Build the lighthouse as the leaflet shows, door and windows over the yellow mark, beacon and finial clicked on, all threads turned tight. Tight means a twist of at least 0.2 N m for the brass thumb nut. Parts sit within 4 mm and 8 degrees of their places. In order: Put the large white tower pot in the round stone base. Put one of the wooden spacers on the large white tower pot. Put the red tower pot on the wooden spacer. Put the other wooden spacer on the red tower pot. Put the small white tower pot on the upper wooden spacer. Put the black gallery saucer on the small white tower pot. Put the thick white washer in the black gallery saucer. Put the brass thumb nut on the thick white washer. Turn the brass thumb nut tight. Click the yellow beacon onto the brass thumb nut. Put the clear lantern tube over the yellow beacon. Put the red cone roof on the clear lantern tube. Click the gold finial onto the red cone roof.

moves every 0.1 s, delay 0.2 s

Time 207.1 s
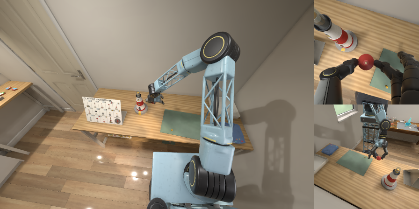C551 R483695425493592540599500517042t500465676i530594676m500530678r470595676e561549361

R451478528500491501500
R455481526501493501500
R459484522501494500500
R467487518
R474492514
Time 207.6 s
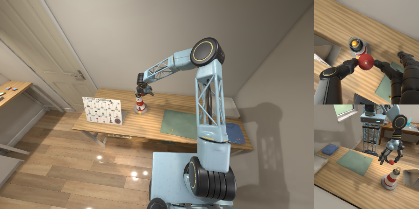C551 R457685439487592538595500532042t500465676i530594676m500530678r470595676e552558368

R482498510501499501500
R488502506
R495503503
R499503501
R500502500
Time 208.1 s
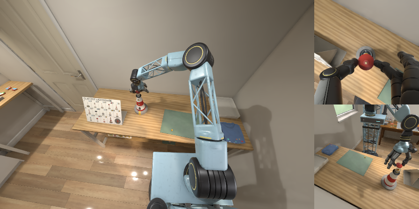C551 R448684444486592538594500534042t500465676i530594676m500530678r470595676e547562370

hold
hold
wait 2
R500501501
R500501503
R499501505
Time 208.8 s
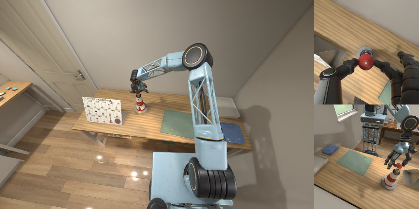C551 R448684444486591538594500534042t500465676i530594676m500530678r470595676e546563371

R499500505
R499501505
R499501505
R499501505
R499502504
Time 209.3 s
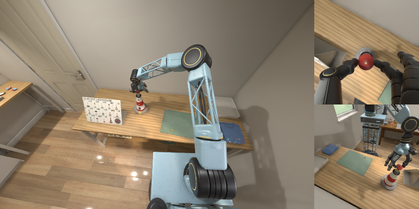C551 R447685447486591538594500534042t500465676i530594676m500530678r470595676e546565372

R499504503
R500505501
R500505501
R500505500
R500506500
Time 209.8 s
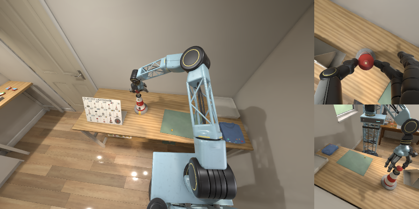C551 R447687448486591538594500534042t500465676i530594676m500530678r470595676e545567373

R500500500
hold
hold
hold
R501500500
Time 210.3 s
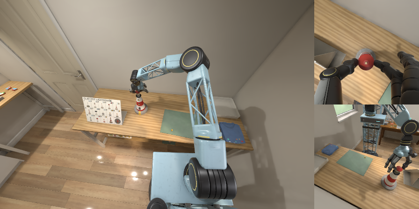C551 R447688448486591538594500534042t500465676i530594676m500530678r470595676e545567373

hold
Rm500487497r500499500
Rt500505499m500494499
Rt500499500m500499500r500501500
Rm500500499r500501500
Rt500499500m500500499
R500495500t500499500m500501500
R500488500t500498500i500504498m500502500r500503498
R502479499t500495500i500507497m500506500r500507496
R504471497i500515492m500506500r500517490
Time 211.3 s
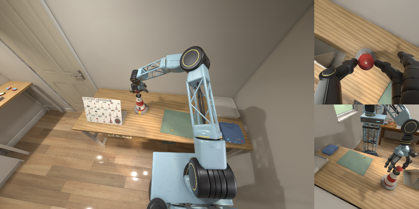C551 R447685448486591538594500534047t500462676i530595676m500532678r470596676e546566372

R514471488499501500500t500498500i500521488r500519489
R531478475499502500500i500516490r500518488
R543493466500504500500i500512491r500512491
R546509462500505500500i500508493
R545521462499506499500i500507495r500505496
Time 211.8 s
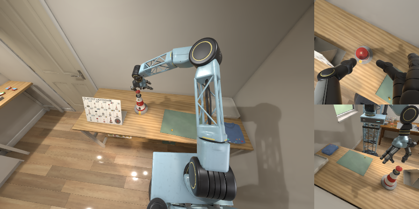C551 R459674439487591539595500530055t500459676i530618663m500538678r470620661e555552364

R544527464499507499500
R544529464499507500500
R544530464499506500500r500502498
R544531465499506499500
R543531465499506499500r500503497e513500498
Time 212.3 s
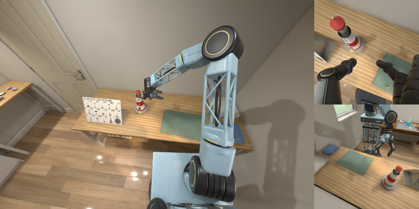C551 R483688419492591540598501519056t500459676i530625657m500538678r470623659e562542355

R543531464500506499500e519506502
R543531464500507499500e522510505
R543530465499507500500e526514507
R542531465499506500500e530519509
R543531465500506499500e533525511
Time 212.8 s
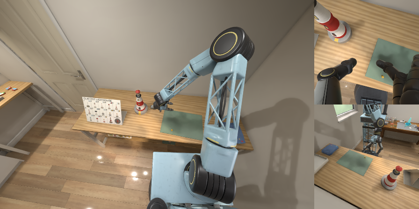C551 R507705401497591540600500507056t500459676i530624657m500538678r470622659e573546357

R543532465500507499500
R541532466500506500500
R539533467500505500500
R533530471500504500500
R526526478500503499500
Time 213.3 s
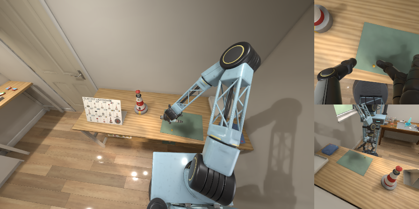C551 R530722383501591541600500496056t500459676i530624657m500538678r470622659e592562362

R517521486
R510517492e512521506
R505512496e508515504
R502506498e504508502
R500503498
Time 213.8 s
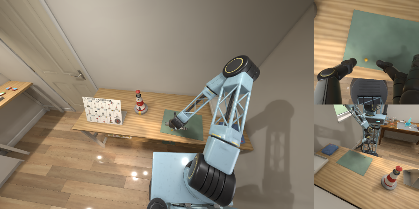C551 R538733376503591541600500494056t500459676i530624657m500538678r470622659e601575365

hold
hold
R500501501r500502498
R500510500t500504500m500497501
R499521499t500508500m500493501
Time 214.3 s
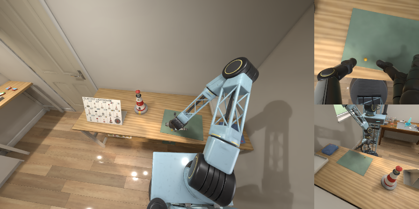C551 R538734375503591541600500494056t500459676i530624657m500538678r470622659e602576366

R498533499t500505500m500495500r500503497
R499540500t500505500m500494500
R499542499t500505500m500495500
R500538499t500503499i500499501m500495499r500503497
R500528499t500501500i500500499m500499500r500504496
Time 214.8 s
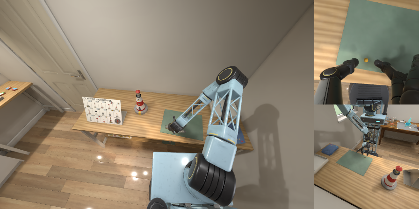C551 R538751375503591540600500494041t500467676i530624657m500530678r470621660e602596373

R500518499t500501500m500498500r500504496
R500510500t500504499i500498501m500493498r500503497
R500505500t500501500i500501499m500499500r500504496
R500502500t500501500m500502500r500503497
Rr500503497
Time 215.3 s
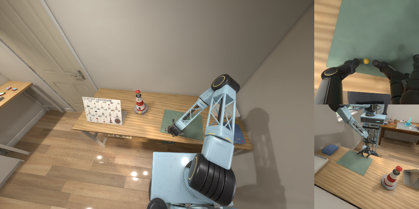C551 R538761375503591540600500494032t500470675i530623658m500525677r470620661e602606375

Rr500503497
Ri500501500r500506494
Rt500501500m500499500r500507494
Rt500504500m500496500
R501500501
Rt500504500m500496500
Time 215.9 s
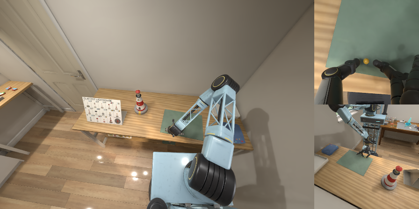C551 R538761375503591541600500494034t500470675i530625656m500528678r470621661e602607375

Rt500504500m500496500
Rt500504500m500496500
Rt500504500m500496500
Rt500504500m500496500
Rt500504500m500496500
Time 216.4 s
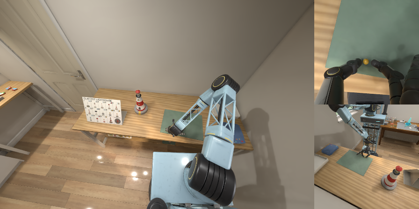C551 R538761375503591541600500494022t500476675i530625657m500521678r470625657e602607375

Rt500504500m500496500
Rt500504500m500496500
Rt500499500m500501500
Rt500507497i500498502m500488495r500498501
Rt500515493i500495505m500475488r500495504
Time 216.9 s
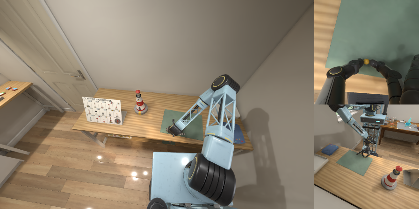C551 R538761375503591541600500494014t500480676i530625657m500517678r470625657e602607375

Rt500522490i500491508m500467483r500492507
R500498500i500492507r500493506
R499490500i500492506r500494504
R497480502i500492506r500495504e502481496
R490470508499499500500r500495503e494468496
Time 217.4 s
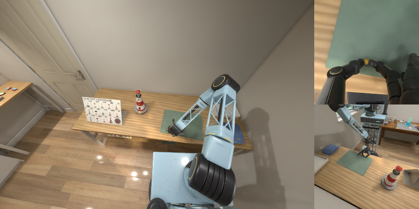C551 R538759375503591541600500494009t500482675i530614666m500514677r470612667e602605375

R482464514i500498501r500494504e482457498
R472460522500497500500
R466458527500496500500r500496502
R463459530500495500500i500496502
R461461531500494500500
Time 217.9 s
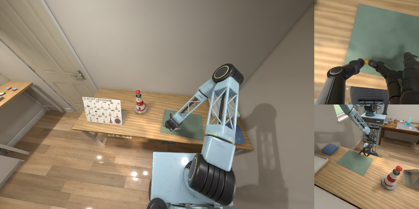C551 R527740384501591540600500498009t500482675i530608670m500514677r470605672e592583373

R460462532500494500500i500495503r500496502
R460463532500494500500i500495503r500495502
R459464532500494501500e468466488
R460464533500494501500r500496502e470470487
R460464533500494500500r500496502e470472487
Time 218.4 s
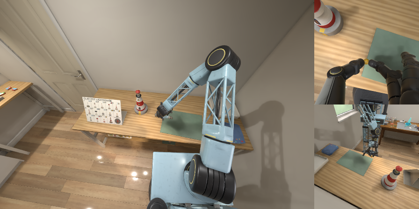C551 R507722399497591540600499508009t500482675i530602674m500514677r470599674e576564369

R459464532500494500500e472476488
R459464532500494500500e476482490
R460464532500494500500e481487493
R460464533500493501500
R460465533500493501500
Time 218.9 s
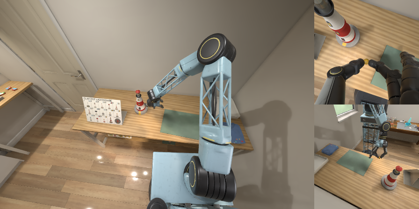C551 R482700418493592540598499520009t500482675i530600674m500514677r470595676e558549362

R460465533500494501500
R459465532500494500500
R461467530501495500500
R464471529501496500500
R470477524500497501500
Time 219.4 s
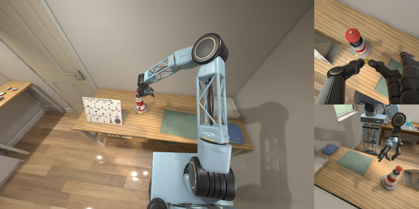C551 R460681435488592538595500530009t500482675i530600674m500514677r470595676e553552364

R477484518
R484491513
R489498508
R495503504501500500500
R500504501
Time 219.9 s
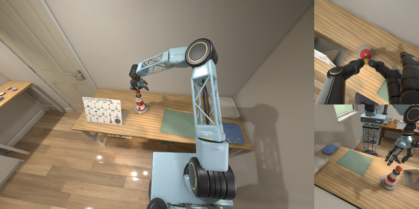C551 R448674444487592537594500533009t500482675i530600674m500514677r470595676e548557367

R501502500
hold
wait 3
R500500501
R499501503
R499501504
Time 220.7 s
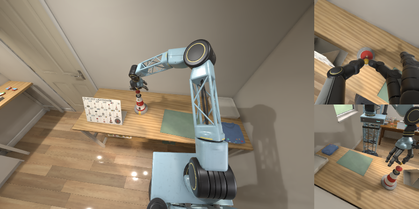C551 R448675444487592538594500533009t500482675i530600674m500514677r470595676e547558368

R499501505
R499501505
R499502504
R499503503
R500503503
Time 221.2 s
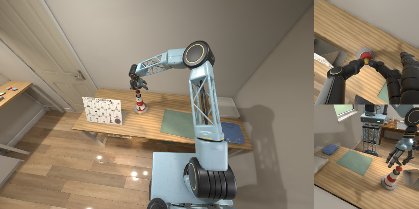C551 R447676447487592538594500533009t500482675i530600674m500514677r470595676e546560369

R500504502
R500505501
R500505500
R500505500
R500505499
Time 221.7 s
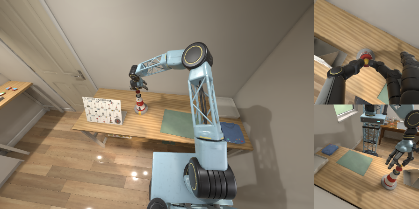C551 R447678448487592538594500533009t500482675i530600674m500514677r470595676e546562370

R500505500
R500500500
hold
hold
hold
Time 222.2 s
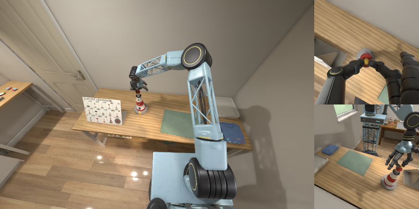C551 R447679448487592538594500533009t500482675i530600674m500514677r470595676e545562370

hold
hold
hold
R501501500t500525488m500465481
R501503500m500464480
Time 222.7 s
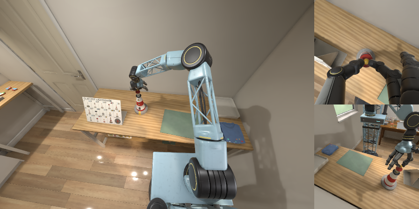C551 R447680448487592538594500533009t500482675i530600674m500514677r470595676e545562370

R501504500
R500506500t500525487
R500507500
R501509500
R501510501
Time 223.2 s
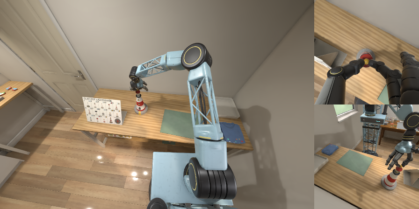C551 R447680448486591538594500533009t500483674i530600674m500515677r470595676e545562371

R500500501500500500500
Rt500524488m500462478
hold
hold
hold
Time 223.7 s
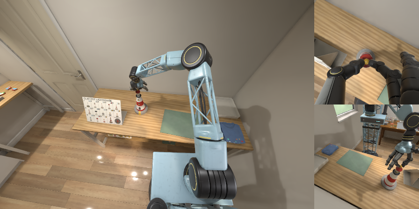C551 R447680448487591539594500533008t500483674i530600674m500515677r470595676e545562370

hold
R501501500499500500500t500519492m500470485
Rt500506498m500489496
Rt500500499m500500501
R500501500t500500499m500501500
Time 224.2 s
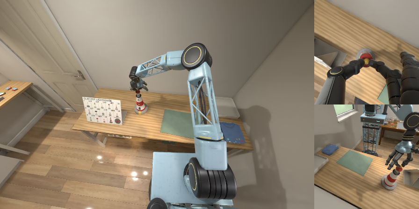C551 R447680448487592538594500533009t500482675i530600674m500515677r470595676e545562370

Rt500500499
R500499500m500500499
R500492500t500498500m500502500
R501483499500499500500t500493501i500508495m500508500r500510495
R502468494t500487501i500514491m500513500r500517491
R505457487t500486501i500515490m500514500r500519489
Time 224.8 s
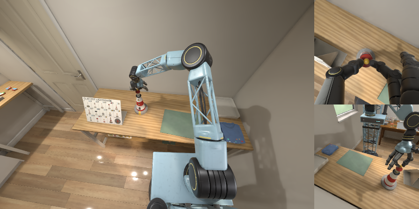C551 R447679447487592538594500533014t500480674i530600674m500518677r470595676e546562370

R509455472t500488501i500514490m500511501r500515490
R514462459i500511491r500511492
R515472456i500508494r500508493
R514481460r500506494
R510488471i500502498
